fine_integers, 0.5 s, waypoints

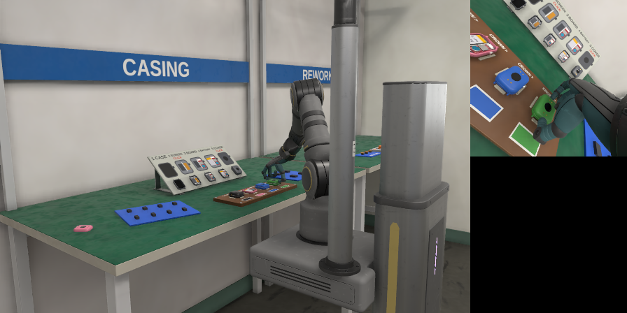R 439 -313 21, 0 0 -100, 100 -1 0, 27, tips 12 12 91, 13 67 91, 6 37 58. Base. Camera -432 948 364, 64 -76 -15, -77 -64 -2
43923,-31295,2064,22320,22096,32,2657,1249,1243,9085,1310,6657,9113,561,3663,5847,0,0,0

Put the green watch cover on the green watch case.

43872,-31295,1959,22227,22194,36,2841,1254,1140,9087,1309,6858,9114,558,3656,5887,23,23,0
